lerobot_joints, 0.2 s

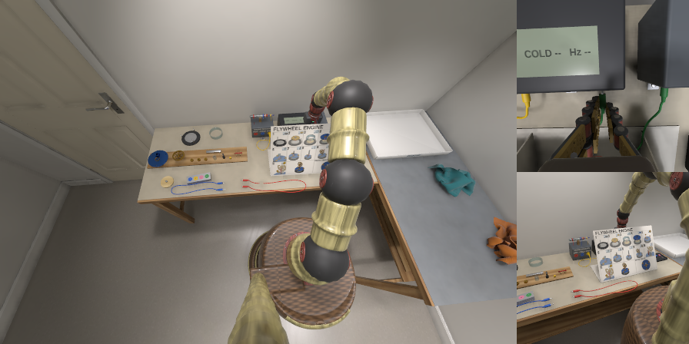R joints 15 46 20 68 1 45 -15, 725 -178 52, 1 1 -100, 0 -100 -1, 10. Torso joints 255. Base. Camera 44 184 926, 45 -4 -89, -8 -100 0
{"j1.pos": 14.7, "j2.pos": 46.2, "j3.pos": 20.1, "j4.pos": 67.9, "j5.pos": 0.7, "j6.pos": 45.0, "j7.pos": -15.3, "grip.pos": 7, "t1.pos": 254.9, "forward.pos": 0.0, "left.pos": 0.0, "turn_left.pos": 0.0}

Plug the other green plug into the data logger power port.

{"j1.pos": 14.7, "j2.pos": 46.5, "j3.pos": 19.9, "j4.pos": 67.5, "j5.pos": 0.7, "j6.pos": 45.2, "j7.pos": -15.3, "grip.pos": 0, "t1.pos": 254.9, "forward.pos": 0.0, "left.pos": 0.1, "turn_left.pos": 0.0}
